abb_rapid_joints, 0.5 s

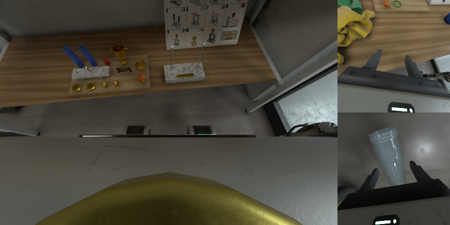R joints 24 38 -126 55 -123 15 -134, 81 -373 44, -21 -6 -98, 27 -96 0, 85. L joints 140 66 -69 123 112 -99 50, 312 216 903, 69 -21 -70, -29 -96 0, 64. Torso joints 7. Base. Head 0 69. Camera 96 0 854, 36 0 -93, 0 -100 0
T_ROB_R: MoveAbsJ [24.4,38.1,-125.9,55.3,-123.3,15.2,-133.9], vmax, fine, tool0;
T_ROB_R: g_MoveTo 85.0;
T_ROB_L: MoveAbsJ [139.5,65.6,-69.3,123.2,112.1,-99.0,50.1], vmax, fine, tool0;
T_ROB_L: g_MoveTo 64.2;
Set_torso [7.3];
Set_base [0.0,0.0,0.0];
Set_head [0.0,68.7];

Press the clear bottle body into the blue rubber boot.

T_ROB_R: MoveAbsJ [20.5,32.3,-125.2,43.2,-102.7,12.5,-153.5], vmax, fine, tool0;
T_ROB_L: MoveAbsJ [139.5,65.7,-69.4,123.4,112.1,-98.9,50.1], vmax, fine, tool0;
